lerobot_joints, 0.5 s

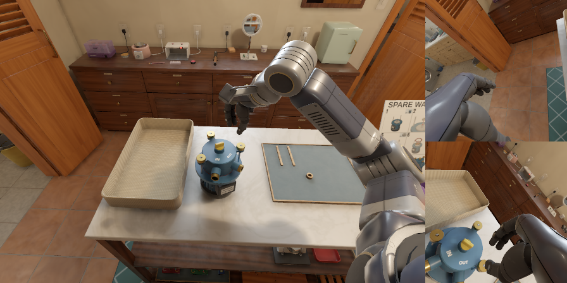R joints 43 76 -55 107 60 -97 35, 492 -154 295, 1 1 -100, 97 23 1, 24, tips 15 27 124, 23 66 125, 6 66 125, -10 40 66, -21 39 59. L joints 95 86 -58 113 76 -91 32, 378 441 308, 0 0 -100, -94 -35 0, 96, tips 15 12 123, 21 -106 124, 4 -106 125, -13 -107 122, -28 -104 102. Torso joints 634. Base. Head -12 45. Camera 100 -3 643, 70 -15 -70, -21 -98 1
{"right_j1.pos": 43.4, "right_j2.pos": 76.3, "right_j3.pos": -55.4, "right_j4.pos": 106.6, "right_j5.pos": 60.4, "right_j6.pos": -96.8, "right_j7.pos": 35.0, "right_grip.pos": 25, "right_thumb_x.pos": 14.6, "right_thumb_y.pos": 27.3, "right_thumb_z.pos": 124.1, "right_index_x.pos": 23.1, "right_index_y.pos": 66.0, "right_index_z.pos": 125.3, "right_middle_x.pos": 6.4, "right_middle_y.pos": 66.1, "right_middle_z.pos": 125.1, "right_ring_x.pos": -9.6, "right_ring_y.pos": 40.1, "right_ring_z.pos": 65.8, "right_little_x.pos": -21.3, "right_little_y.pos": 39.1, "right_little_z.pos": 59.4, "left_j1.pos": 95.2, "left_j2.pos": 85.5, "left_j3.pos": -58.1, "left_j4.pos": 113.0, "left_j5.pos": 76.1, "left_j6.pos": -90.9, "left_j7.pos": 32.5, "left_grip.pos": 100, "left_thumb_x.pos": 15.0, "left_thumb_y.pos": 12.0, "left_thumb_z.pos": 123.1, "left_index_x.pos": 21.1, "left_index_y.pos": -105.7, "left_index_z.pos": 124.2, "left_middle_x.pos": 4.0, "left_middle_y.pos": -106.2, "left_middle_z.pos": 125.3, "left_ring_x.pos": -12.5, "left_ring_y.pos": -106.9, "left_ring_z.pos": 121.5, "left_little_x.pos": -28.1, "left_little_y.pos": -104.4, "left_little_z.pos": 102.2, "t1.pos": 633.5, "forward.pos": 0.0, "left.pos": 0.0, "turn_left.pos": 0.0, "pan.pos": -11.9, "tilt.pos": 45.1}

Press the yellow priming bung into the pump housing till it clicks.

{"right_j1.pos": 52.0, "right_j2.pos": 73.6, "right_j3.pos": -50.5, "right_j4.pos": 107.3, "right_j5.pos": 67.9, "right_j6.pos": -97.4, "right_j7.pos": 20.1, "right_grip.pos": 25, "right_thumb_x.pos": 14.7, "right_thumb_y.pos": 27.3, "right_thumb_z.pos": 124.1, "right_index_x.pos": 23.1, "right_index_y.pos": 66.0, "right_index_z.pos": 125.3, "right_middle_x.pos": 6.4, "right_middle_y.pos": 66.2, "right_middle_z.pos": 125.0, "right_ring_x.pos": -9.7, "right_ring_y.pos": 40.1, "right_ring_z.pos": 65.5, "right_little_x.pos": -21.0, "right_little_y.pos": 38.4, "right_little_z.pos": 58.6, "left_j1.pos": 95.2, "left_j2.pos": 85.4, "left_j3.pos": -58.2, "left_j4.pos": 112.9, "left_j5.pos": 76.0, "left_j6.pos": -90.8, "left_j7.pos": 32.3, "left_grip.pos": 100, "left_thumb_x.pos": 15.0, "left_thumb_y.pos": 12.0, "left_thumb_z.pos": 123.1, "left_index_x.pos": 21.1, "left_index_y.pos": -105.7, "left_index_z.pos": 124.2, "left_middle_x.pos": 4.0, "left_middle_y.pos": -106.2, "left_middle_z.pos": 125.3, "left_ring_x.pos": -12.5, "left_ring_y.pos": -106.9, "left_ring_z.pos": 121.5, "left_little_x.pos": -28.1, "left_little_y.pos": -104.4, "left_little_z.pos": 102.2, "t1.pos": 633.4, "forward.pos": 0.1, "left.pos": -0.1, "turn_left.pos": 0.0, "pan.pos": -11.9, "tilt.pos": 45.1}
